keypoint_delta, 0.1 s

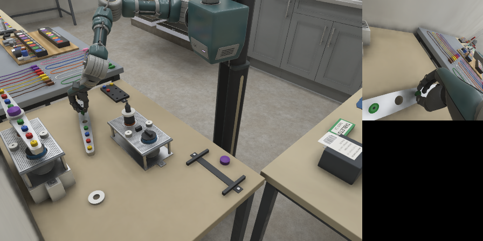R -406 614 894, 1 100 0, -94 1 34, 9, tips 15 34 124, 24 59 125, 6 59 125, -10 40 66, -21 39 59. Base. Camera 1458, -1 60 80, 100 1 0

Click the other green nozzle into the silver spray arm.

R500500499494500505508500500t500503500i500495500m500497500r500500499l500500500 B500500500
